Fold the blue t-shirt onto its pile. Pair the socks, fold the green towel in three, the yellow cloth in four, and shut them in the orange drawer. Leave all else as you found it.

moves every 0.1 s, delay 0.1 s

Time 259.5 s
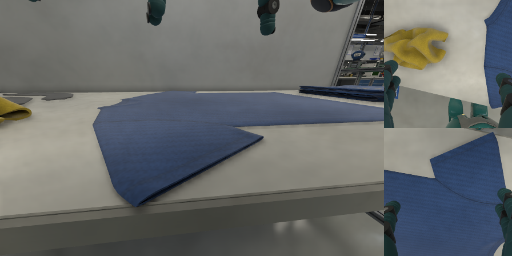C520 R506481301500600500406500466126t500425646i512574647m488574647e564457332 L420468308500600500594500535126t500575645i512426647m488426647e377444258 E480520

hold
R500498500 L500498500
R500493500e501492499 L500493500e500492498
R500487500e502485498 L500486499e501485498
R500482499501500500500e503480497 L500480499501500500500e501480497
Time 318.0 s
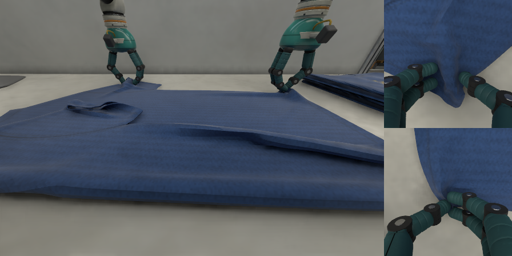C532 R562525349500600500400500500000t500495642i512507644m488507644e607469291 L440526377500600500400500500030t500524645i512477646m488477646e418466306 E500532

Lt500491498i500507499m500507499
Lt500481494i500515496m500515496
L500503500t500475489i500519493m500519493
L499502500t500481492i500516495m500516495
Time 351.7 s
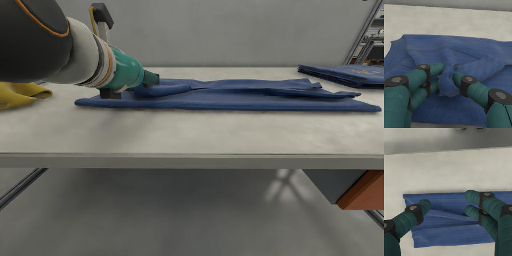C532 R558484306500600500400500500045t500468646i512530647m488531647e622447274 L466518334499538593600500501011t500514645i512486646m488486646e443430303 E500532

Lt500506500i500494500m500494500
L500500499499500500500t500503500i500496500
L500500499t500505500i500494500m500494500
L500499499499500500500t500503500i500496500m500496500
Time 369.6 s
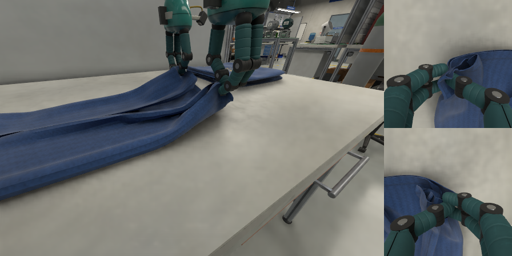C532 R511513312503600502551500414000t500500640i512501643m488506645e582463305 L487513354503600502550500414000t500504641i512492644m488491644e430439305 E500532

R495480495501500497500e490476503 L491479499501500497500
R493479494501500498500m500480489e490475502 L491480498501500497500
R492480494501500498500e490473501 L490481497502500498500
R492480494502500497500e488475501 L490480497502500497500
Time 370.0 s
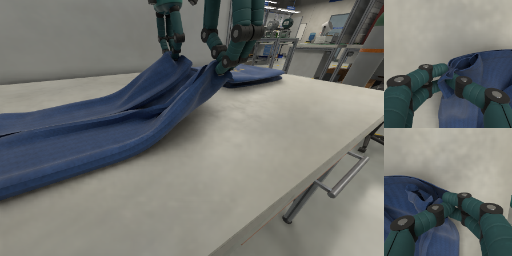C532 R509504309506600504551500414000t500500640i512501643m488506645e578452306 L483504354507600504550500414000t500504641i512492644m488491644e423434302 E500532

R491481494502500496500e485477501 L490480497502500496500
R491481495502500496500e483476500 L490482497502500496500
R491480495502500497500e485476498 L490480496502500497500e483489490
R491482493502500497500e484476497 L490482495501499497500e484489490
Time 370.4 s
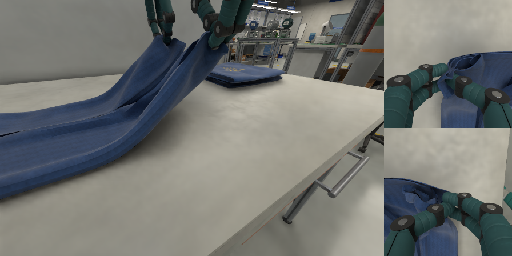C532 R506496307511599507551500414000t500500640i512501643m488506645e573443306 L479496352512599507550500414000t500504641i512492644m488491644e417430300 E500532

R490481494502500496500e483471495 L490480496502500496500
R490483494502500496500e482475495 L489483495502500496500
R489482493502500496500e482476494 L488483495502500497500
R489482493502500496500e481477493 L488482495502500497500
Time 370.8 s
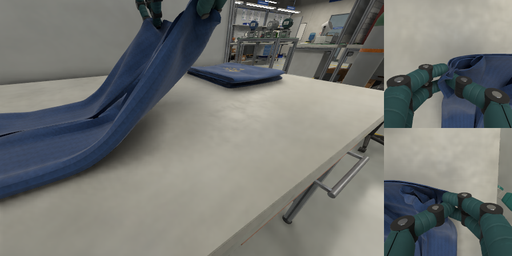C532 R501488305516598510551500414000t500500640i512501643m488506645e566433304 L475488350517598510551500414000t500504641i512492644m488491644e409427295 E500532

R489482493502500497500e482480493 L488482494502500496500
R489483493502500497500e483478491 L488483493502500496500
R488483493502500496500e481475488 L488483494502500497500
R487484493502500496500e480481490 L487484494501500497500
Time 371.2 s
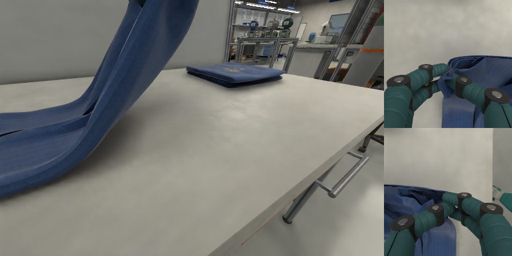C532 R497481302522597513551500414000t500500640i512501643m488506645e558423300 L470481347523596514551500414000t500504641i512492644m488491644e401424290 E500532

R488485493502500497500e482487492 L488486493501500497500
R493490496502500498500 L493490496501500498500
hold
R500500500
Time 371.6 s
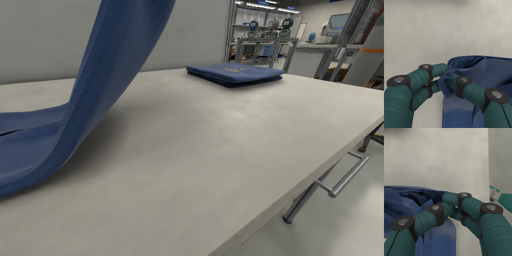C532 R492474299526595516551500414000t500500640i512501643m488506645e551416297 L465475345527595516551500414000t500504641i512492644m488491644e396423285 E500532

L500501501500500500500
R500500500 L499500500
hold
hold
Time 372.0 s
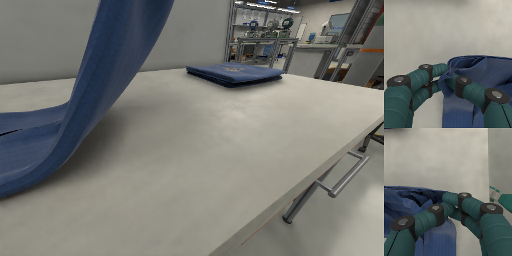C532 R492474299527595516551500414000t500500640i512501643m488506645e550416297 L465475345527595516551500414000t500504641i512492644m488491644e396423285 E500532

hold
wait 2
B499501500
B498502500
B497505500
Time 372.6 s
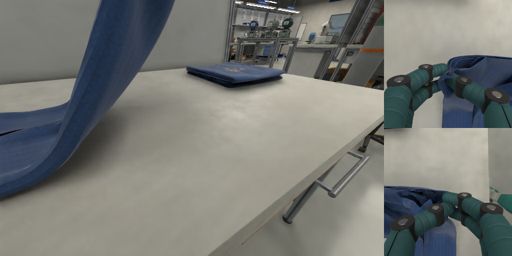C532 R492474299526595516551500414000t500500640i512501643m488506645e550416297 L465474345527595515551500414000t500504641i512492644m488491644e395423285 E500532

B495509500
B493514500
B491517500
L499500499 B489520500
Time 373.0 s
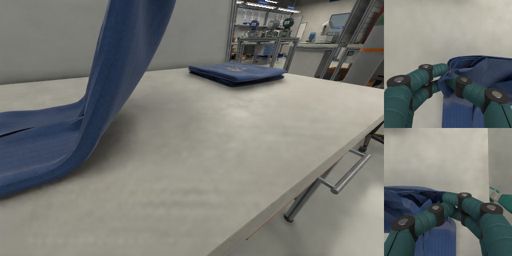C532 R492474299526595516551500414000t500500640i512501643m488506645e550416297 L465474345527595515551500414000t500504641i512492644m488491644e395423285 E500532

B488522500
B486525500
B485528500
B483530500
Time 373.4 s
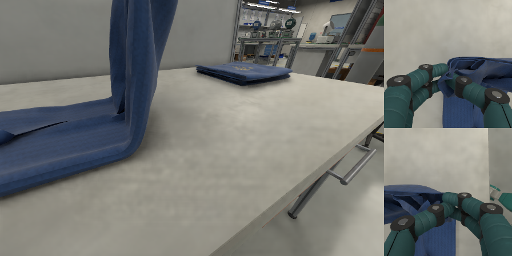C532 R492474299526595516551500414000t500500640i512501643m488506645e548416296 L465475345527595515551500414000t500504641i512492644m488491644e394423284 E500532

B482532500
B481534500
B481536500
B480537500
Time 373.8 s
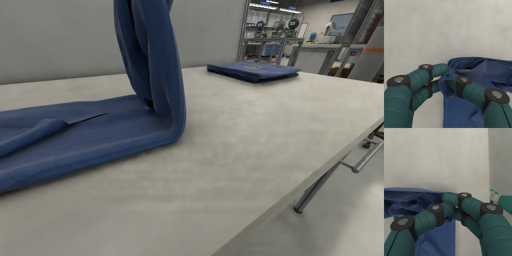C532 R492474299526595516551500414000t500500640i512501643m488506645e550416297 L465475345527595516551500414000t500504641i512492644m488491644e395423285 E500532

B479537500
B479538500
B479538500
B479538500
